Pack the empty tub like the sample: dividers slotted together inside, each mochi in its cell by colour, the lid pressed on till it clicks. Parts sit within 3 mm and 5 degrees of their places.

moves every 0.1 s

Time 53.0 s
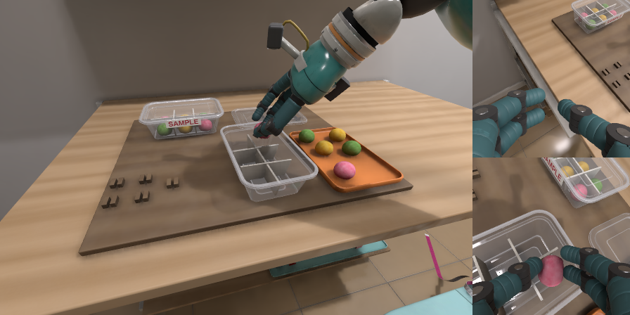C537 R512538329447580529524481595019t500482645i512518647m488519647e606512278 L408513292522575563593502465013t500515646i512486647m488486647e370442190 E486536

R501504500
R501505500
hold
R500502500
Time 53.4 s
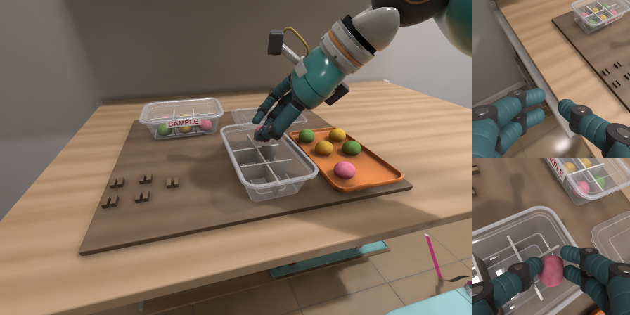C537 R512540329447580529523481595019t500482645i512518647m488519647e607512278 L408513292522575563593502465013t500515646i512486647m488486647e370442190 E486536

hold
hold
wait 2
Rt500499500i500501500m500500499
Rt500496500i500504500m500502500
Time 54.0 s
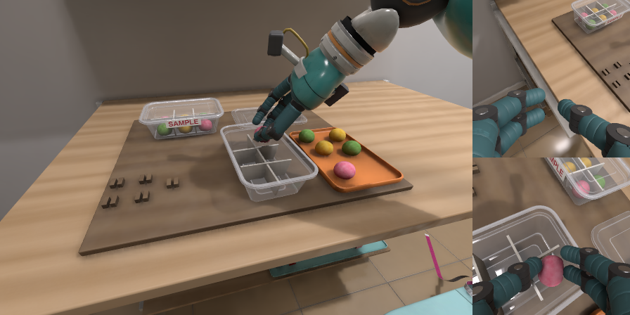C537 R512540329447580529523481595020t500482646i512518647m488520647e607513278 L408513292522575563593502465013t500515646i512486647m488486647e370442190 E486536

Rt500494500i500506500m500504500
Rt500494500
Rm500503500
Rt500498500
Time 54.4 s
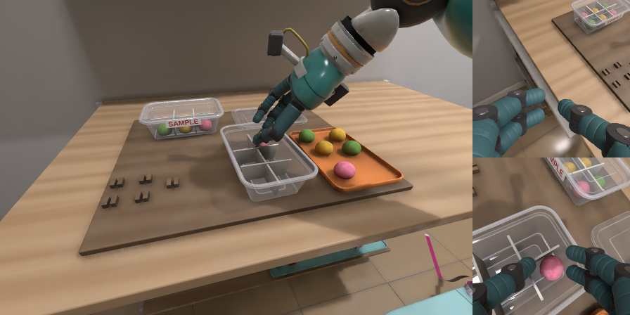C537 R512540329447580529523481595030t500476646i512523647m488523647e607513278 L408513292522575563593502465013t500515646i512486647m488486647e370442190 E486536

Rm500501500
hold
hold
R501492499
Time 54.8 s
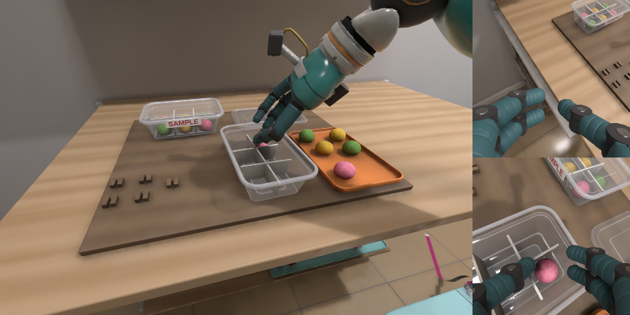C537 R512540329447580529523481595032t500475646i512523647m488524647e607513278 L408513292522575563593502465013t500515646i512486647m488486647e370442190 E486536

R503483498t500497500i500503500m500503500
R510481495
R519484490500501500500t500498500
R530490485
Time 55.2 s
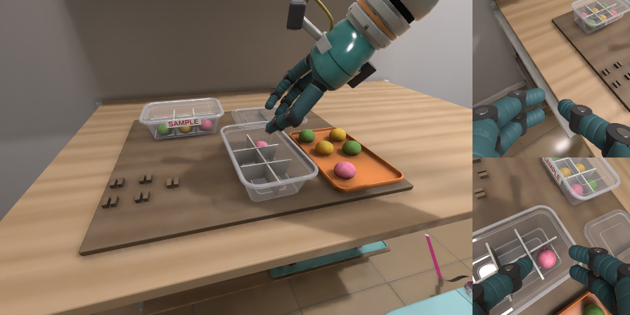C537 R519532326448580529524481595037t500472646i512526647m488527647e611509277 L408513292522575563593502465013t500515646i512486647m488486647e370442190 E486536

R538496481500501500500
R543499479500502500500
R544500478
R539504480500501499500
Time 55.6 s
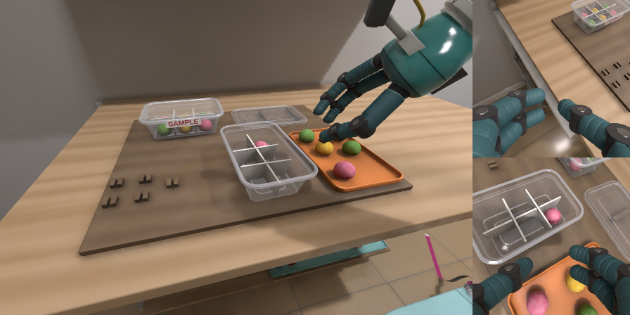C537 R537532317448580531526480595037t500472646i512526647m488527647e627502262 L408513292522574563593502464013t500515646i512486647m488486647e370442190 E486536

R531508484
R520514490
R510518496
R504515499
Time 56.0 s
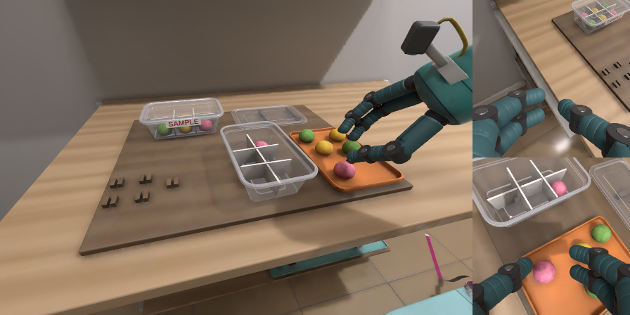C537 R545538313449580531526480594037t500472646i512526647m488527647e634500251 L408513292522575563593502465013t500515646i512486647m488486647e370442190 E486536

R501510500
R500505500
hold
hold
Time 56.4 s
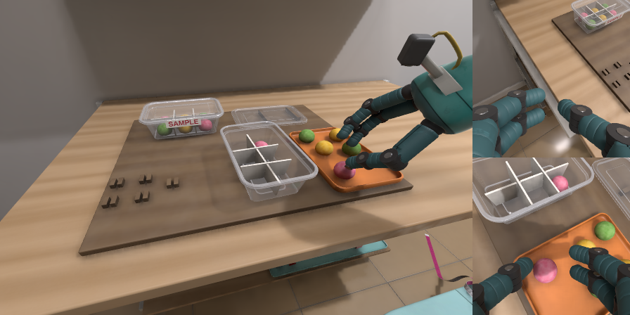C537 R545540313449580531527480594037t500472646i512526647m488527647e634501250 L408513292522575563593502465013t500515646i512486647m488486647e370442190 E486536

R499504500
R499507499
R499510499500501501500
R499512499
